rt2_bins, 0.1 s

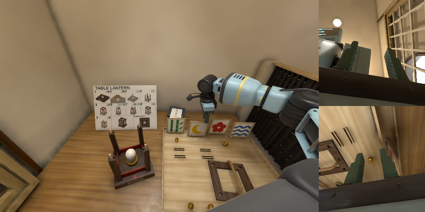R 501 -419 1024, -8 -15 -99, 91 -40 -1, 31. L 118 266 1051, 48 4 88, 4 100 -7, 52. Base. Camera 103 -27 1455, 78 -25 -57, -30 -95 0

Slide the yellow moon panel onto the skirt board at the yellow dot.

0 128 124 127 128 127 131 183 128 128 128 128 128 128 135 128 128 128
